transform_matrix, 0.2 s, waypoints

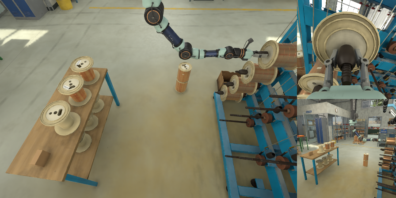R 396 659 304, 52 86 0, 81 -49 32, 43. Base. Camera 859 -393 1020, -53 19 -82, 40 91 -5
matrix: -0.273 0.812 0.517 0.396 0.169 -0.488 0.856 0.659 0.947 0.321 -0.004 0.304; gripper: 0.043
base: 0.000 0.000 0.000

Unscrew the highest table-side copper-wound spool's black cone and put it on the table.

matrix: -0.400 0.757 0.517 0.396 0.238 -0.459 0.856 0.659 0.885 0.465 0.003 0.304; gripper: 0.034
